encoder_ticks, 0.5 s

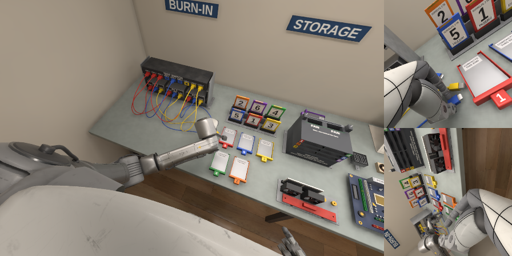R joints -62 18 4 143 95 -39 74, 230 -225 199, 62 71 32, 49 -4 -87, 9, tips 16 33 135, 16 68 135, 7 47 80, -11 44 71. L joints 17 16 -44 92 -6 -69 55, 594 102 12, 0 -2 -100, -100 -5 0, 1, tips 17 -38 134, 17 -65 135, 7 -47 75, -11 -44 66. Torso joints 902. Base. Head 22 55. Camera 118 26 746, 53 22 -82, 38 -93 0
1344,2247,2089,3675,3132,1604,2893,9,16,33,135,16,68,135,7,47,80,-11,44,71,2242,2226,1551,3100,1978,1259,2678,1,17,-38,134,17,-65,135,7,-47,75,-11,-44,66,902,0,0,2048,2299,2673

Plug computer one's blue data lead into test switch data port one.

1344,2247,2089,3675,3133,1604,2892,9,15,32,134,16,68,135,7,47,80,-11,44,71,2233,2230,1554,3123,1971,1242,2681,0,21,-75,115,25,-28,115,7,-47,69,-11,-45,61,902,0,0,2048,2298,2673
